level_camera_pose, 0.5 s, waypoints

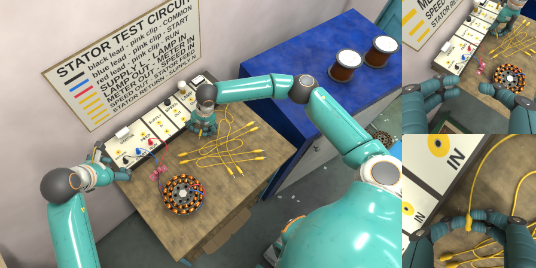R -31 941 500, -11 99 -4, 99 11 -12, 6, tips 0 -13 131, 12 10 131, -12 10 131. L -263 726 280, 14 86 50, 94 4 -34, 29, tips 0 24 130, 12 -23 131, -12 -22 131. Base. Camera 942, -3 88 46, 100 3 0
R492735375489599496599511488006t500500500i500500500m500500500 L434681320514586550594504466029t500500500i500500500m500500500 B500500500

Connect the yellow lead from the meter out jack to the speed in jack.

R492734375489599496599511488000t500520485i500484490m500484489 L434682320514586550594504466029
